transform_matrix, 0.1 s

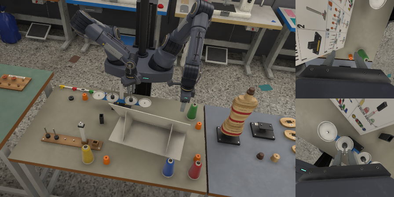R 322 -10 153, -1 0 -100, 67 -74 0, 19. L 458 296 236, 0 0 -100, -100 0 0, 60. Base. Camera 1326 177 1099, -71 -6 -70, -14 99 6
right matrix: 0.743 0.669 -0.005 0.322 0.669 -0.743 0.002 -0.010 -0.003 -0.005 -1.000 0.153; gripper: 0.019
left matrix: -0.005 -1.000 0.000 0.458 -1.000 0.005 -0.001 0.296 0.001 0.000 -1.000 0.236; gripper: 0.060
base: 0.000 0.000 0.000

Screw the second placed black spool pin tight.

right matrix: 0.744 0.668 -0.005 0.322 0.668 -0.744 0.002 -0.010 -0.003 -0.005 -1.000 0.153; gripper: 0.000
left matrix: -0.005 -1.000 -0.001 0.458 -1.000 0.005 0.000 0.296 0.000 0.001 -1.000 0.236
